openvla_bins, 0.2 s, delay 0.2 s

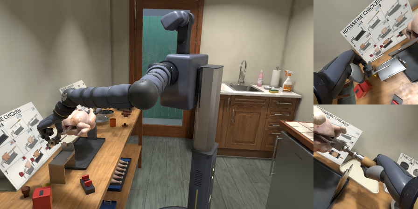R -428 85 1420, -50 86 -4, -84 -50 -21, 0, tips 39 75 92, 20 37 70, 6 36 68, -9 33 62, -21 32 58. L -427 150 914, -3 95 32, 100 4 -4, 7, tips 15 -31 124, 15 -61 125, 7 -45 63, -10 -43 56, -22 -42 51. Base. Camera 613, 4 -96 -27

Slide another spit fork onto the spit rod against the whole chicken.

128 128 128 128 128 128 0 128 128 128 128 128 128 128 128 128 128 128 128 128 128 128 129 128 129 128 128 128 0 128 128 128 128 128 128 128 128 128 128 128 128 128 128 128 128 128 128
